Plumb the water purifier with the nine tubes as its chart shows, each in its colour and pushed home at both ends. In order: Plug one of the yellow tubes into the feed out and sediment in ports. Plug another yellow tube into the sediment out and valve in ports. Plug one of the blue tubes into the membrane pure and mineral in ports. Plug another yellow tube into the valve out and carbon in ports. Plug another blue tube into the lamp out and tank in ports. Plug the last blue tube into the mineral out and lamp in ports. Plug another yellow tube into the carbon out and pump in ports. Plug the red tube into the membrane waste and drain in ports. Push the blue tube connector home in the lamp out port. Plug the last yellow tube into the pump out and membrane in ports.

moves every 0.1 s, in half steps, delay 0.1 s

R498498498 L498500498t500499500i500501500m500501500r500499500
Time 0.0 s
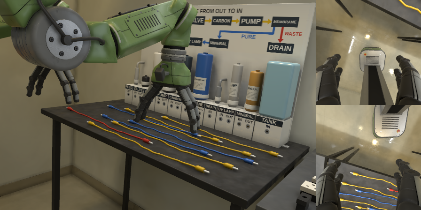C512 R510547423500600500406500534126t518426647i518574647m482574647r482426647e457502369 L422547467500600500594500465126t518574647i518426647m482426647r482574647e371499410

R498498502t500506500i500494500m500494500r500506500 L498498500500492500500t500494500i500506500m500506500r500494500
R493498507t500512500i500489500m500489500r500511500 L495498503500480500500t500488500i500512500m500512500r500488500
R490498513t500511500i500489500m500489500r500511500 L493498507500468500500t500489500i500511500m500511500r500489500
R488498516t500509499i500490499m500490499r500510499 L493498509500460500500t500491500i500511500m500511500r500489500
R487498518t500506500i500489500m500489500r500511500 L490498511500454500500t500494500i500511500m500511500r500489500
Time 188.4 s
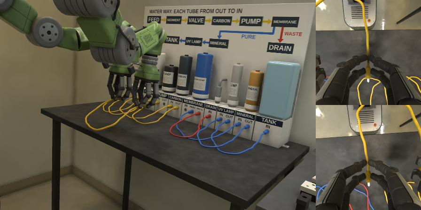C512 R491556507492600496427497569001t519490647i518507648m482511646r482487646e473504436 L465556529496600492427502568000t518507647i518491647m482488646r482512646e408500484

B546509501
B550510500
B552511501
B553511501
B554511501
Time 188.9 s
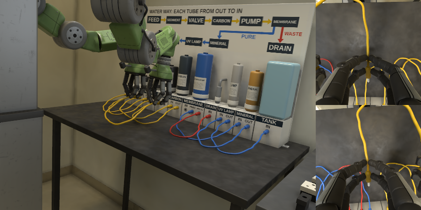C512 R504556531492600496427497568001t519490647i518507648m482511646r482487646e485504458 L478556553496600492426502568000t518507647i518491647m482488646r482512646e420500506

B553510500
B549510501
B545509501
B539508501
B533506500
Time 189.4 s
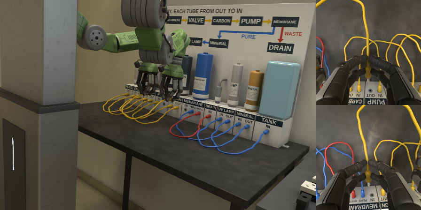C512 R517557555492600496427497568001t519490647i518507648m482511646r482487646e498504482 L491557577496600492426503567000t518507647i518491647m482488646r482512646e433500529

B525505500
B517503500
B508502500
hold
hold
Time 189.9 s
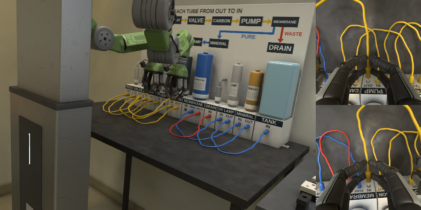C512 R521556564492600496427497568001t519490647i518507648m482511646r482487646e504504492 L495556586496600492426503567000t518507647i518491647m482488646r482512646e439500540

hold
hold
hold
hold
hold
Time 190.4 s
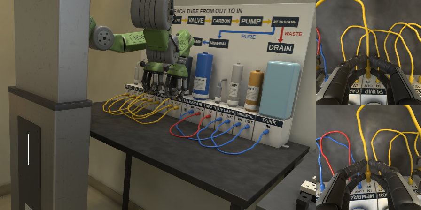C512 R521556563492600496427497568001t519490647i518507648m482511646r482487646e504504493 L495556585496600492426503567000t518507647i518491647m482488646r482512646e439500540

hold
hold
hold
hold
hold
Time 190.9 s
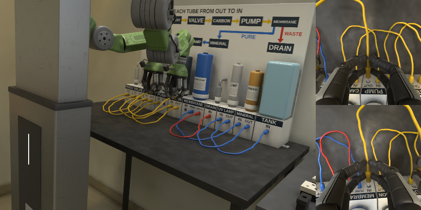C512 R521556563492600496427497568001t519490647i518507648m482511646r482487646e504504492 L495556585496600492426503567000t518507647i518491647m482488646r482512646e439500540

R507514505505500497500 L507514505505500497500
R513532512509498491500 L513532512507500493500
R518548519514498488500 L518548517512500489500
R519556523514498486500 L520556519512498487500
R518556519512498489500 L516554514509498491500
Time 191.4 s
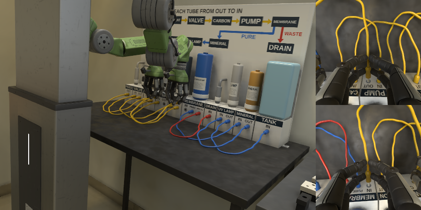C512 R524564567498600502426497567001t519490647i518507648m482511646r482487646e503507492 L498564589501600498426502568000t518507647i518491647m482488646r482512646e439503540

R512546514 L513546512505500495500
R509534507 L509534507
R505524505502500498500 L503524505502500498500
R502512500
L498502498
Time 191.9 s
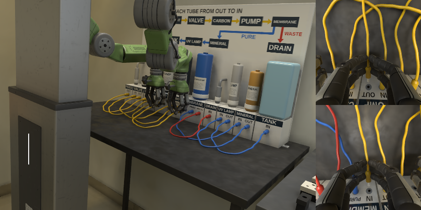C512 R527574570502600506425497566001t519490647i518507648m482511646r482487646e503509492 L501574592504600501426503567000t518507647i518491647m482488646r482512646e440506541

Lt500474484
hold
hold
hold
L500500500
hold
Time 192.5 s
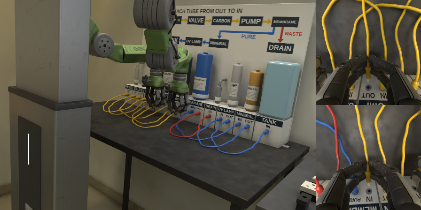C512 R527574570502600506425497566001t519490647i518507648m482511646r482487646e503509492 L501574592505600501426503567000t518507647i518491647m482488646r482512646e439506540

hold
L498498498
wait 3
R503500505t499536475i500452458m500455465r500545466 L505498505500498500500t500464474i500548460m500545465r500455466
R509500511t499540469i500447448m500450456r500550457 L513498512500496500500t500460468i500552450m500550456r500450457
R512498516t499540468i500447446m500450455r500550456 L516496516500496500500t500460467i500553449m500550455r500450456
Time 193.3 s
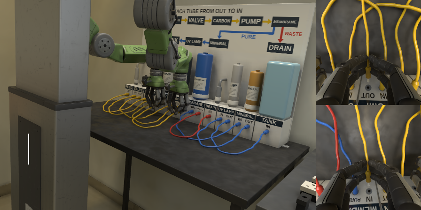C512 R527574571502600506425497566000t519490647i518507648m482511646r482488646e504509492 L501574592505600501426503567000t518507647i518491647m482488646r482512646e440506541

R514498516 L514498514t500460467
R514498514 L512498514
R513498512t499540469 L511498512
R511496512 L511496512
R511494512 L510494514r500450456
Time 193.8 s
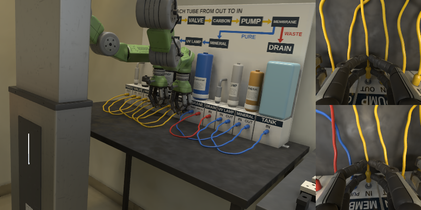C512 R531575575502600506425497566000t519491646i518507647m482511646r482488645e506507497 L505574596504600501425503566000t518506647i518491647m482488646r482511646e444505545

R512492514 L512492516
R515492520 L517492521
R521494525 L519494523
R523490527 L522492529
R528490534 L528490534
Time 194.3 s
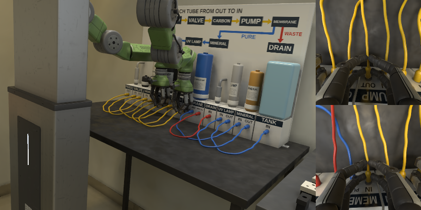C512 R533574577501600505425498566000t519491646i518507647m482511645r482488645e508504501 L507574598504600500425503566000t518506647i518491647m482488646r482511646e448503548

R528494534 L528494534
R526492532 L526494532505500497500
R524494530 L524494530
R514496518 L514496518
R501498504 L503498505
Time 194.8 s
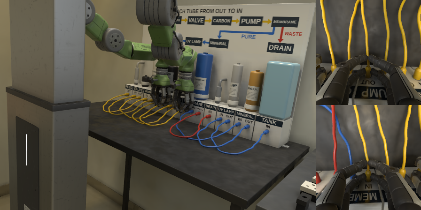C512 R534573578501600505425498566000t519491646i518507647m482511646r482488645e509502505 L508573599504600499424503565000t518506647i518491647m482489645r482511646e450501551

R496500497 L498498498
R495500493 L495500493
R495500493 Lm500550456
hold
hold
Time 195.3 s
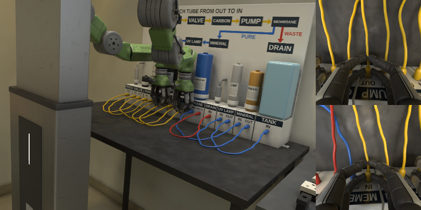C512 R533574578502600506425497566000t519491646i518507647m482511646r482488645e508505500 L508574599505600501425503566000t518506647i518491647m482489645r482511646e447504547

R498500498t499536473i500450453m500453461r500546462 Lt500464472i500550456m500547462r500453462
Rt499519487i500470478m500471482r500529483 L498498500t500482487i500530479m500529482r500471482
R498500498t499496498i500502496m500499498r500501498 L500500500t500506498i500500496m500501498r500499498
Rt499488500i500515499m500511501r500490501 Lt500515500i500487500m500490501r500510501
R500500498t499487501i500517500m500512501r500489501 Lt500515501i500484501m500489501r500511501
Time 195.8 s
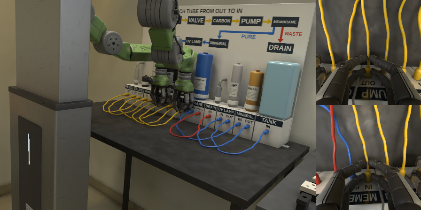C512 R533574578502600506425497566002t519489645i518507646m482512646r482487646e507505500 L507574599505600501425503566001t518509645i518492646m482487645r482512646e446504547

R498494498t500490502m500511502r500490502 L498494498m500489502r500511502
R497468494t500497501i500505501m500504501r500495501 L497476495t500503501i500495501m500496501r500506501
R496442483r500496501 L493456493t500499500r500505500
R508426455498500500500t500501500m500499500r500501500 L482436487i500501500m500502500r500501500
R520424424i500499500 L464428481500500502500t500499500r500499500
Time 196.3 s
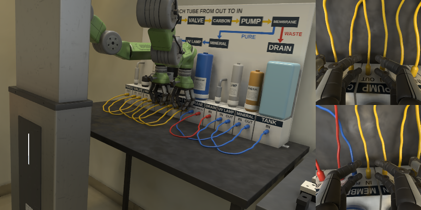C512 R533568576502600507425497566030t518477647i518523647m482523647r482476647e507505498 L507569599505600501425503566030t518523647i518477647m482477647r482524647e446503546

R531430403496498501500 L453428477499498504500r500498500
R538438396494498501500 L445434476497498504500
R541444395494498503500 L438438477497500506500
R540448399494498503500 L438442479
R536456412494498501500 L446450481499498504500
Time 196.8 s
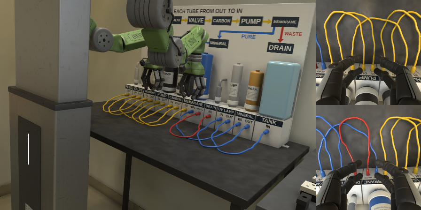C512 R541550553501600504424498565029t518478647i518522647m482523647r482478647e506506483 L495551593503600501424502565028t518522647i518478647m482478647r482522647e437501540

R530464427 L454460484499498504500
R520472444494500501500 L465470487
R513480461 L477478493497500504500
R507490479 L488490496
hold
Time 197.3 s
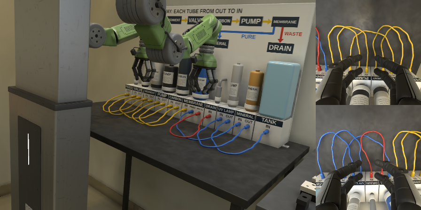C512 R548542535500600501424500565029t518478647i518522647m482523647r482478647e505503475 L484542590501600501424501565028t518522647i518478647m482478647r482522647e431498536

hold
L498498498
hold
hold
hold
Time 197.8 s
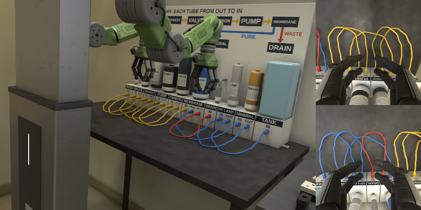C512 R548541535500600500424500565029t518478647i518522647m482523647r482478647e505503475 L484541590500600500424500565028t518522647i518478647m482478647r482522647e431497536

hold
hold
hold
hold
hold
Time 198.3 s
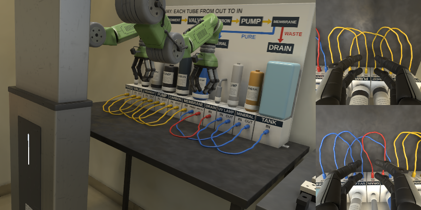C512 R548541535500600500424500565029t518478647i518522647m482523647r482478647e505503475 L484541589500600500424500565028t518522647i518478647m482478647r482522647e431497536

hold
hold
hold
hold
hold
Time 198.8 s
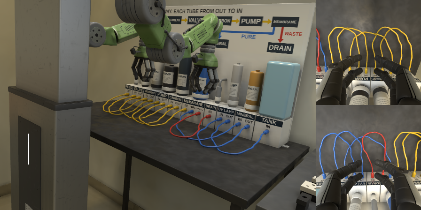C512 R548541535500600500424500565029t518478647i518522647m482523647r482478647e505503475 L484541589500600500424500565028t518522647i518478647m482478647r482522647e431497536

done
